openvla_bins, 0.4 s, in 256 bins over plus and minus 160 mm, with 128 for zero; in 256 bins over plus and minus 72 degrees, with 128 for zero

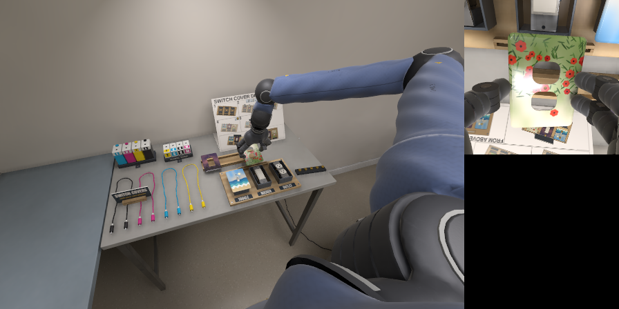R 101 -18 975, -4 50 87, -96 23 -18, 74, tips 0 -49 175, 15 48 177, -15 48 177. Base. Head -32 43. Camera 1633, 0 -73 -69

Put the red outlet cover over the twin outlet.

200 150 111 115 127 129 100 128 128 128 128 128 128 128 128 128 128 128 128 128 128
